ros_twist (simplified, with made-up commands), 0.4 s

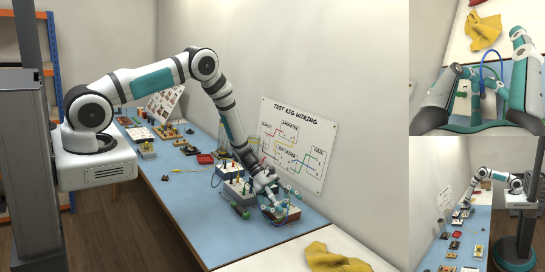R 665 -210 77, 21 -82 -53, -35 44 -83, 5, tips 0 -2 132, 89 -29 145, 13 16 130, -7 5 131, -89 -29 145. Base. Camera -39 -802 665, 47 80 -36, 87 -48 7

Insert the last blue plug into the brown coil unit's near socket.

twist: {linear: {x: 0.003, y: 0.009, z: -0.010}, angular: {x: 0.10, y: 0.10, z: 0.08}}
gripper: {position: 0.001}
thumb: {thumb_x: 0.000, thumb_y: 0.000, thumb_z: 0.000}
index: {index_x: 0.000, index_y: 0.000, index_z: 0.000}
middle: {middle_x: 0.000, middle_y: 0.000, middle_z: 0.000}
ring: {ring_x: 0.000, ring_y: 0.000, ring_z: 0.000}
little: {little_x: 0.000, little_y: 0.000, little_z: 0.000}
cmd_vel: {linear: {x: 0.000, y: 0.000}, angular: {z: 0.000}}
